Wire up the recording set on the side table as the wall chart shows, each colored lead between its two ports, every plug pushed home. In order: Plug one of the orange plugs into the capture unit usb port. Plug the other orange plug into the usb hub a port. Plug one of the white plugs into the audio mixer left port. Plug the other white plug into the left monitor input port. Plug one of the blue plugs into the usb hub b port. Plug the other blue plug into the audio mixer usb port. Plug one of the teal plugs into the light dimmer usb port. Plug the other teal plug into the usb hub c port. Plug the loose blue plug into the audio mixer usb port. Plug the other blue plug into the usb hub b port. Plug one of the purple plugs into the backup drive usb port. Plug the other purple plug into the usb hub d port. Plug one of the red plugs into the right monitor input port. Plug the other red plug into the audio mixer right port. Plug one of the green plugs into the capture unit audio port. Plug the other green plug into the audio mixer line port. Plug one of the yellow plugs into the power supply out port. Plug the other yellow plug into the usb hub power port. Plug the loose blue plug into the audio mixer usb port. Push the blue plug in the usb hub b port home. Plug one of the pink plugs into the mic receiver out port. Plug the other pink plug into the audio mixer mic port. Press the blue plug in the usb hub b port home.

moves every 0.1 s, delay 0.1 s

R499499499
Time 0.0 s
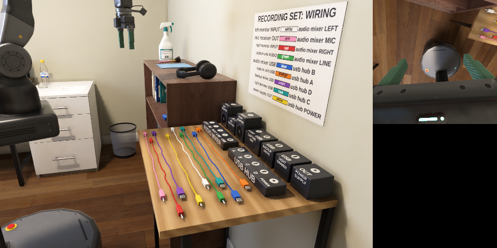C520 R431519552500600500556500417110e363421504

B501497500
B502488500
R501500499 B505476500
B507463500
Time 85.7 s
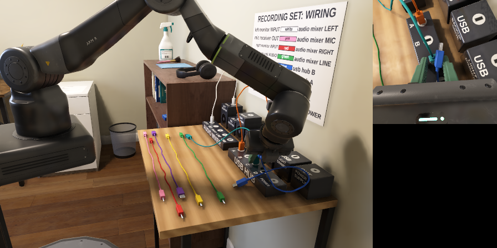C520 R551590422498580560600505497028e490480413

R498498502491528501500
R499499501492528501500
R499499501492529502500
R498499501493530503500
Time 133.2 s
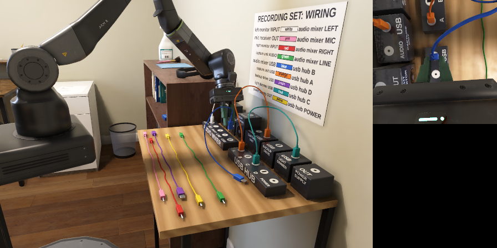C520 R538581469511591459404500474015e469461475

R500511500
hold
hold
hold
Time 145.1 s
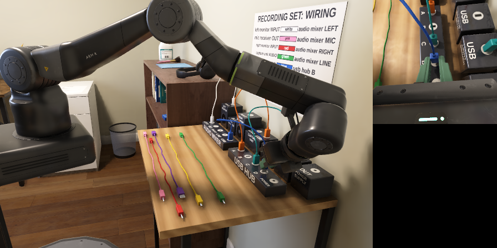C520 R554587410481570569596500526015e493495404

R499506500
R499506500
R499507501
R499509501
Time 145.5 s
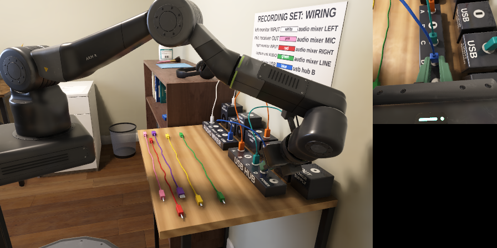C520 R554588410481569569596500526015e494497404

R499509501
R499509501
R499511501
R499500500499500500500
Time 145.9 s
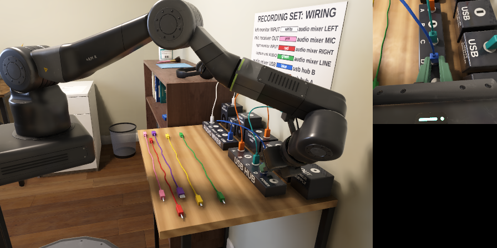C520 R554589410481569570596500527015e494498403

hold
hold
R499500501
hold
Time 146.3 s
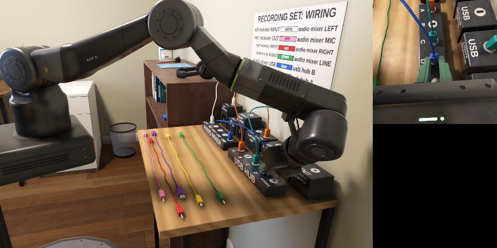C520 R554589410481569570596500527015e494498403

hold
R499500500498500499514
hold
hold
R499500500
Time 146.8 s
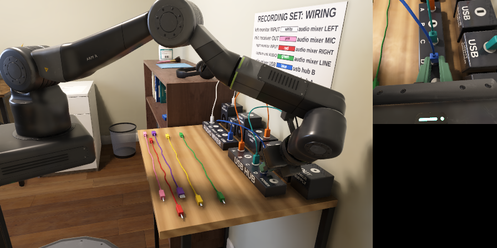C520 R554589410481570569596500527015e494497404

hold
hold
R498499501499501500500
R498499501498504501500
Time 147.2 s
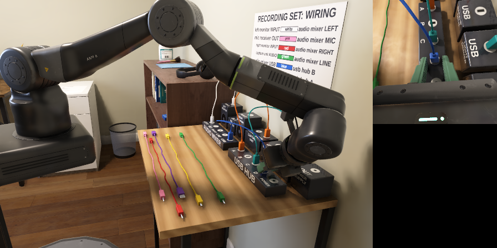C520 R554590410481570568596500527029e494497404

R499498501495509501500
R499498500492515501500
R498499501489520502500
R498499502488524502500
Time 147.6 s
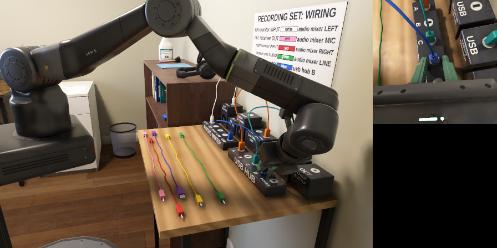C520 R554589410489575566599503514029e492490405

R499498502489526501500
R499498501490528500500
R499499501491529501500
R498499502492529501500
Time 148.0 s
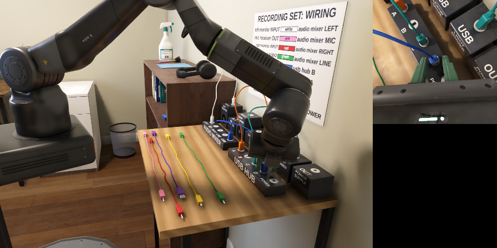C520 R554589411510584553597504475029e486475409

R498499501493529502500
R499499501494530503500
R499499500495530504500
R499499501496530504500
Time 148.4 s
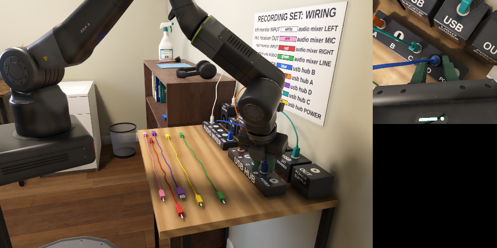C520 R554589411526589536577503436029e482466415

R499499500496530503500
R499500501496528502500
R499500500497524501500
R499500500498517500500
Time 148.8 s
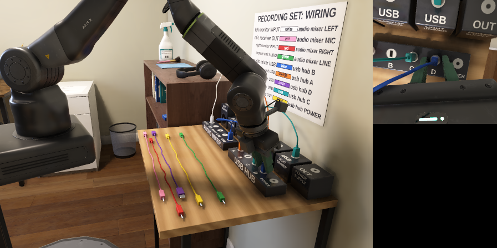C520 R554590411534592518543502410029e480461422

R499499500499510499471
hold
R499499500500501500500
hold
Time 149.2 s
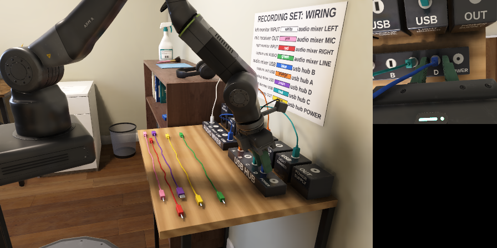C520 R554590411537593510527500404023e480461426

hold
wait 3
R499495501
R498490500
R495485500
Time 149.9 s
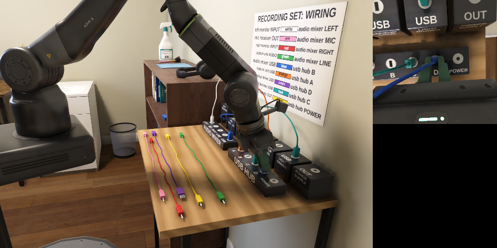C520 R554590411536593510526500404011e480461426

R489483499
R473486496
R463490495
R459492502
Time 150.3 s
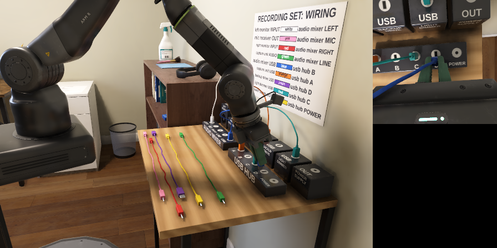C520 R549584411536593510527500404011e475455425

R462493515
R471496533
R483499546
R502500545
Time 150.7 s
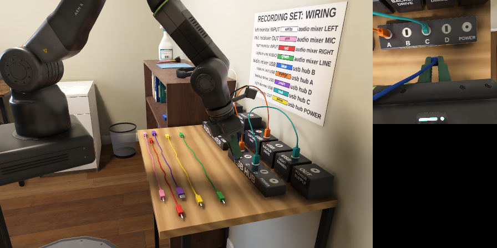C520 R534582417537593510527500404011e468447429

R519500535
R532501524
R535502516
R525506509
